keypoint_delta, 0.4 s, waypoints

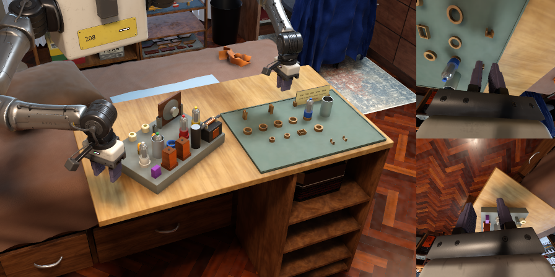R -254 850 919, 0 100 0, -89 0 46, 42. L 294 929 1487, 0 100 0, -45 0 89, 16. Base. Camera 1829, 1 62 78, 100 -1 0

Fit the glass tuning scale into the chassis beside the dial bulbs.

R500500500 L620522554504499501498499499
